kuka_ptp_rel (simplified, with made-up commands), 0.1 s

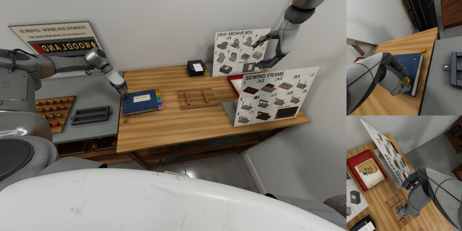R joints 110 69 -106 86 -69 78 -9, 665 -273 1237, 54 36 -76, -53 -55 -64, 60, tips 12 13 134, 25 88 135, 7 89 136, -11 89 131. L joints 65 66 -97 57 -37 79 51, 586 422 951, 0 0 -100, 43 90 0, 17, tips 16 -32 134, 26 -67 136, 6 -65 136, -11 -45 64. Torso joints 826. Base. Head 9 57. Camera 124 13 1511, 53 9 -84, 16 -99 0

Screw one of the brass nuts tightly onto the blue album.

R: PTP_REL {A1 0.04, A2 -0.01, A3 0.00, A4 0.05, A5 -0.01, A6 0.01, A7 0.07}
R: GRIP(59.2)
L: GRIP(2.5)
L: SET_ring({ring_x 0.0, ring_y 0.8, ring_z 1.8})
